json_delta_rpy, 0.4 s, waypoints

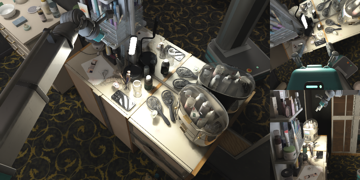R 90 903 513, 37 47 -80, 71 -70 -8, 60. Camera 400 340 1125, -19 49 -85, 95 29 -4

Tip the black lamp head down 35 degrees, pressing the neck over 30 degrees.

{"arm": {"position": {"x": -0.6, "y": 70.7, "z": 25.6}, "rotation": {"roll": 5.0, "pitch": -11.2, "yaw": 13.1}}}
